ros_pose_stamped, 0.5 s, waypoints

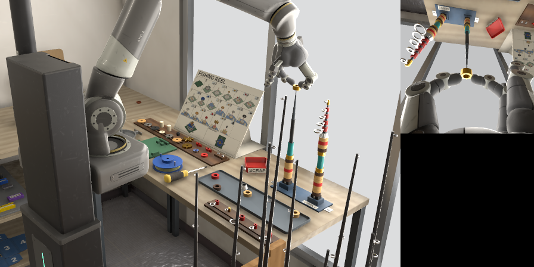R 683 -214 396, 45 1 -89, 1 100 2, 18, tips 0 -23 158, 30 102 174, 0 18 160, -30 95 176. Base. Camera -603 -1043 856, 65 65 -39, 71 -70 1
pose: {position: {x: 0.6832, y: -0.2141, z: 0.3963}, orientation: {x: 0.005, y: 0.973, z: 0.008, w: 0.233}}
gripper: {position: 0.0178}
thumb: {thumb_x: 0.0000, thumb_y: -0.0233, thumb_z: 0.1580}
index: {index_x: 0.0303, index_y: 0.1020, index_z: 0.1740}
middle: {middle_x: 0.0000, middle_y: 0.0179, middle_z: 0.1602}
ring: {ring_x: -0.0303, ring_y: 0.0950, ring_z: 0.1764}
base: {forward: 0.0000, left: 0.0000, turn_left: 0.000}

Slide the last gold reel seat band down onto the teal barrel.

pose: {position: {x: 0.6812, y: -0.2138, z: 0.2523}, orientation: {x: 0.005, y: 0.973, z: 0.008, w: 0.233}}
gripper: {position: 0.0027}
thumb: {thumb_x: 0.0000, thumb_y: -0.0174, thumb_z: 0.1553}
index: {index_x: 0.0303, index_y: 0.1085, index_z: 0.1689}
middle: {middle_x: 0.0000, middle_y: 0.0097, middle_z: 0.1562}
ring: {ring_x: -0.0303, ring_y: 0.0946, ring_z: 0.1766}
